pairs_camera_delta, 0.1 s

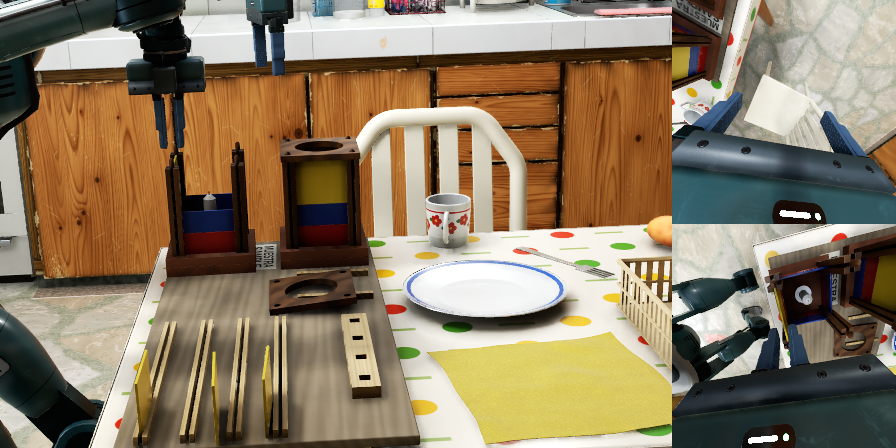R -247 -127 1569, 3 96 29, 100 -5 7, 13. L -117 -281 1833, 4 96 29, -31 -26 91, 110. Base. Camera 532, -3 -96 -29

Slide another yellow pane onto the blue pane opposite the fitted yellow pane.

R: position x=+3 y=+10 z=-54 rotation rx=-0.5 ry=+0.5 rz=+0.3 | L: position x=+0 y=+0 z=+0 | base forward=+0 left=+0 turn_left=+0.0
